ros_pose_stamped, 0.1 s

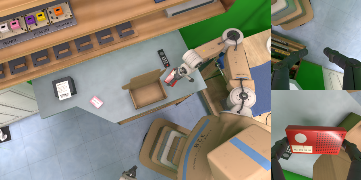R 289 -399 995, 15 -4 -99, 22 97 0, 104, tips 0 -61 146, 0 59 147. L 317 224 1002, 0 0 -100, 35 94 0, 32, tips 0 24 146, 0 -24 146. Base. Camera 374 32 2087, 9 -23 -97, -92 -40 1
right_pose: {position: {x: 0.2886, y: -0.3993, z: 0.9948}, orientation: {x: 0.113, y: 0.990, z: -0.010, w: 0.078}}
right_gripper: {position: 0.1041}
right_thumb: {thumb_x: 0.0000, thumb_y: -0.0613, thumb_z: 0.1464}
right_index: {index_x: 0.0000, index_y: 0.0594, index_z: 0.1473}
left_pose: {position: {x: 0.3166, y: 0.2242, z: 1.0017}, orientation: {x: -0.175, y: -0.984, z: -0.001, w: 0.001}}
left_gripper: {position: 0.0318}
left_thumb: {thumb_x: 0.0000, thumb_y: 0.0243, thumb_z: 0.1459}
left_index: {index_x: 0.0000, index_y: -0.0242, index_z: 0.1464}
base: {forward: 0.0000, left: 0.0000, turn_left: 0.000}

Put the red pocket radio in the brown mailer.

right_pose: {position: {x: 0.3109, y: -0.3511, z: 0.9972}, orientation: {x: 0.220, y: 0.972, z: -0.022, w: 0.078}}
right_gripper: {position: 0.0896}
right_thumb: {thumb_x: 0.0000, thumb_y: -0.0444, thumb_z: 0.1477}
right_index: {index_x: 0.0000, index_y: 0.0323, index_z: 0.1478}
left_pose: {position: {x: 0.3173, y: 0.2248, z: 1.0016}, orientation: {x: -0.176, y: -0.984, z: 0.000, w: 0.001}}
left_gripper: {position: 0.0324}
left_thumb: {thumb_x: 0.0000, thumb_y: 0.0249, thumb_z: 0.1458}
left_index: {index_x: 0.0000, index_y: -0.0246, index_z: 0.1465}
